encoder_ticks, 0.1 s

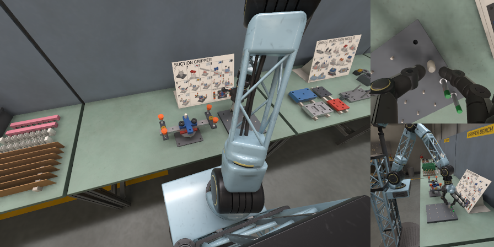R joints 16 24 -20 122 15 31 -10, 523 -300 63, 6 -4 -100, 80 -60 7, 23, tips 0 -24 176, 30 124 157, 0 22 178, -30 125 157. Torso joints 463. Base. Head -17 54. Camera 10 182 755, 56 -17 -81, -29 -96 0
2230,2325,1823,3441,2223,2403,1936,23,0,-24,176,30,124,157,0,22,178,-30,125,157,463,0,0,2048,1855,2661

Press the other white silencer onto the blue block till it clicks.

2239,2341,1833,3446,2234,2382,1927,16,0,-20,176,30,125,157,0,18,178,-30,125,157,463,0,0,2048,1856,2662
